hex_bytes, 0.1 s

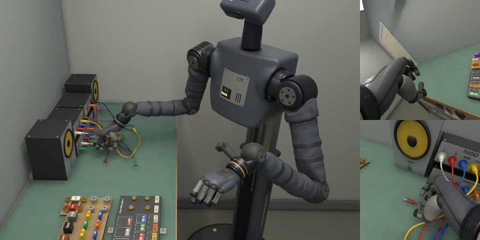R -317 888 1300, 0 91 -40, -100 0 1, 10, tips 17 29 106, 18 65 108, 7 44 74, -10 40 67, -21 39 59. L 66 665 710, -44 82 -37, 63 58 53, 9, tips 18 -30 106, 18 -65 108, 7 -43 74, -10 -40 66, -21 -39 59. Base. Camera 929, 1 48 88, 100 -2 0

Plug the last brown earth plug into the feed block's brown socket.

8027FD804800800800E5E800800800800800800800800800800800800800800800800800800800800800E6F800800800800800800800800800800800800800800800800800800
